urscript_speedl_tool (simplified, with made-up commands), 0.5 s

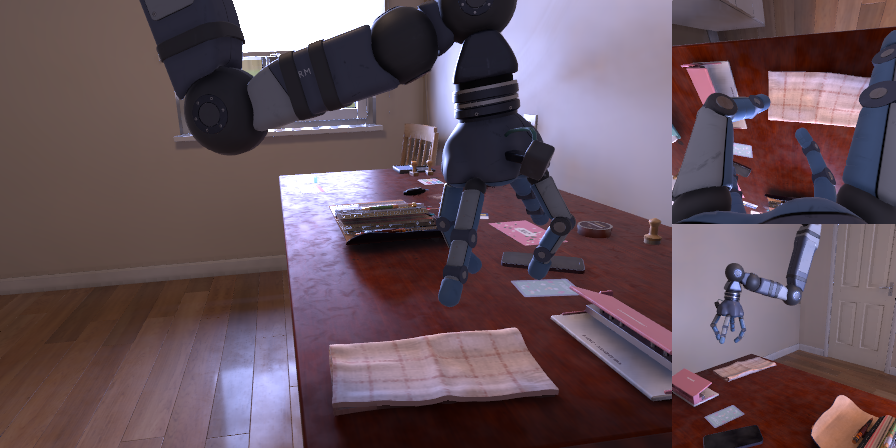R 165 179 454, 15 99 -4, -74 13 65, 50, tips 0 -33 147, 113 0 130, 0 33 147, -114 0 129. Base. Camera 1085, -1 28 96, 100 4 0

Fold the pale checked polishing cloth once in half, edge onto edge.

halt
